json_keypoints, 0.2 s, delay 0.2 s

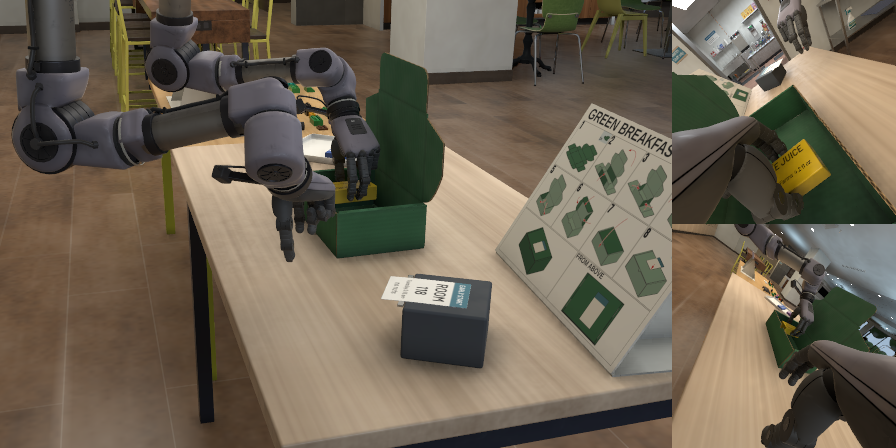R 325 -133 904, 2 17 -98, 8 98 17, 62, tips 15 8 125, 24 85 126, 5 85 126, -11 40 66, -27 37 59. L 338 234 866, -1 0 -100, -57 82 0, 42, tips 15 -17 124, 23 -75 125, 5 -74 126, -12 -43 56, -28 -40 51. Base. Camera 581 -1209 1345, -17 92 -35, 98 19 1
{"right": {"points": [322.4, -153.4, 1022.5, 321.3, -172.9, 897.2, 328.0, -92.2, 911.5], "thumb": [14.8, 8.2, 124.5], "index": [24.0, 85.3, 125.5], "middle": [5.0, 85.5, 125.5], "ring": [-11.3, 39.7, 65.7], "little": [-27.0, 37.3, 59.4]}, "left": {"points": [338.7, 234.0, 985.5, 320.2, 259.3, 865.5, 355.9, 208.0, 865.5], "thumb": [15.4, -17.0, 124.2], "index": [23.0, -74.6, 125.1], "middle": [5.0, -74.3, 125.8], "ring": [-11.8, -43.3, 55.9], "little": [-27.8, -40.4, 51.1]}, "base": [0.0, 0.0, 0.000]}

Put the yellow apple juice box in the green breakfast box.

{"right": {"points": [322.5, -153.6, 1022.5, 321.4, -173.1, 897.2, 328.0, -92.3, 911.6], "thumb": [15.5, 8.2, 124.6], "index": [23.8, 85.5, 125.5], "middle": [5.0, 85.4, 125.7], "ring": [-11.5, 39.6, 65.8], "little": [-27.2, 37.3, 59.5]}, "left": {"points": [337.8, 233.8, 945.7, 324.1, 253.2, 825.7, 351.2, 214.2, 825.7], "thumb": [16.1, -30.0, 122.2], "index": [22.5, -68.8, 124.3], "middle": [5.0, -67.4, 124.2], "ring": [-11.7, -43.4, 55.9], "little": [-27.4, -39.7, 50.8]}, "base": [0.1, 0.0, 0.000]}
